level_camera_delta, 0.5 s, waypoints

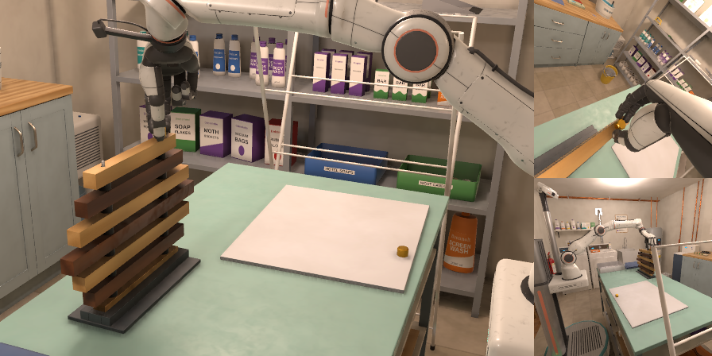R -202 352 1237, 0 100 0, -14 0 99, 26, tips 21 43 177, 34 90 178, 9 90 178, -14 57 94, -31 56 85. Base. Camera 664, 1 34 94, 100 -2 0

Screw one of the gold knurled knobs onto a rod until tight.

R502499500500427501500t500500500i500499500m500500500r499500500l500500499 B500500500
